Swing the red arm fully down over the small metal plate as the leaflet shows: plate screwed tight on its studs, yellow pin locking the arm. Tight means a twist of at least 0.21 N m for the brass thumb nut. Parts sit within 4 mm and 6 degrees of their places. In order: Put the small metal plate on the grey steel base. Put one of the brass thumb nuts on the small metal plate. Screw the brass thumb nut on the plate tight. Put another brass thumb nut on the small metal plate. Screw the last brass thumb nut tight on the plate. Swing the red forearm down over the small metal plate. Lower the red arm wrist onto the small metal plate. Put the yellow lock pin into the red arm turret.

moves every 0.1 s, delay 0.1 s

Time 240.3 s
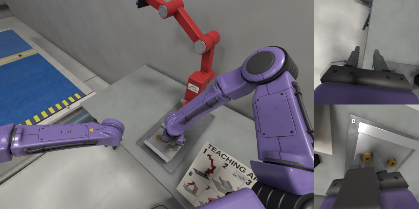C548 R518671330501600500403501524037e567548323 L446647334471586543565484575042e395564272 E482548

hold
hold
hold
R501500500500513500500
R501500500500535500500e491494499
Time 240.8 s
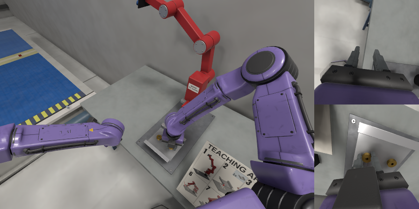C548 R518671330500600500403500524027e567548323 L446647334472586543565484575042e396564272 E482548

R501500500500554500500
R501500499500563500500
R501500499500566500500e476486495
R501500499500566500500
R501500499500566499500
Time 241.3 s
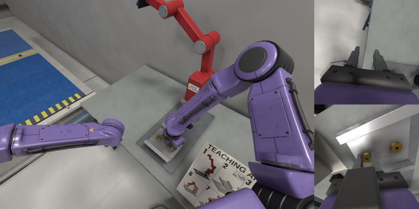C548 R518671330500600500446500584027e560544321 L446647334471586543565484575042e396564272 E482548

R501500499500566499500e469487492
R501500499500567499500
R501500499500567499500
R501500499500566499500
R501500499500566499500
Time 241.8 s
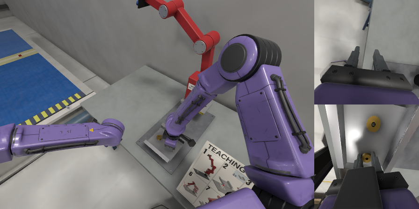C548 R518671330500600500546500589027e546538317 L446647334471586543565484575042e396564272 E482548

R501500499500566500500
R501500499500566500500
R501500499500566499500
R501500499500566499500
R501500499500566500500
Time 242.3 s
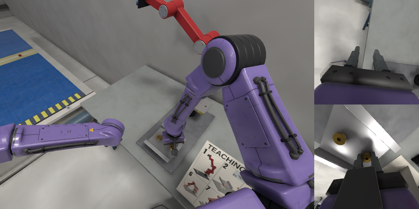C548 R518671330500600500600500505027e535536313 L446647334471586543565484575042e396564272 E482548

R501500499500565500500e488499494
R501500499500565499500
R501500499500565499500
R500500499500566500500
R500500499500566500500
